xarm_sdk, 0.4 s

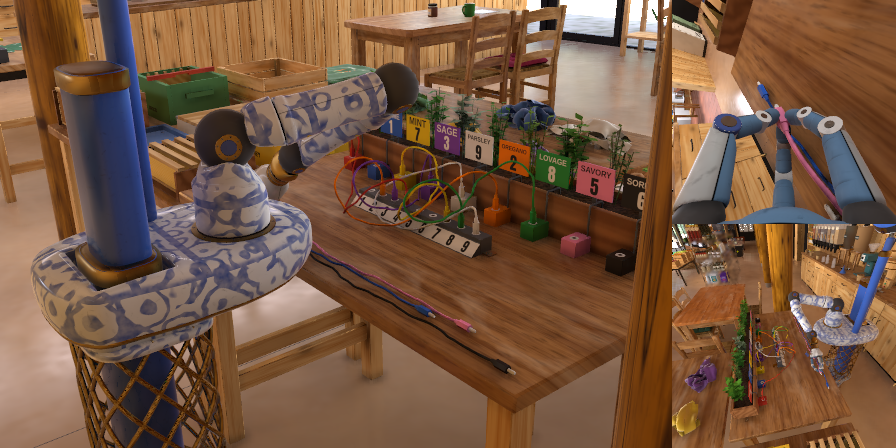R 302 370 860, -2 79 -61, 0 -61 -79, 6, tips 0 -14 145, 9 4 145, -9 4 145. Base. Camera -515 -1207 1505, 52 77 -38, 82 -57 -4
arm.set_servo_cartesian([302.5, 370.0, 860.1, -127.7, 0.4, 0.9])
arm.set_gripper_position(38)
arm.move_thumb(0.0, -14.1, 144.6)
arm.move_index(8.5, 4.5, 145.3)
arm.move_middle(-8.7, 4.4, 145.0)
base.move(0.0, 0.0, 0.0)

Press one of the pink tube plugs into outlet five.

arm.set_servo_cartesian([301.9, 369.9, 896.0, -139.8, 0.4, 0.8])
arm.set_gripper_position(229)
arm.move_thumb(0.0, 15.7, 123.7)
arm.move_index(-28.9, -15.8, 106.9)
arm.move_middle(28.7, -15.8, 107.5)
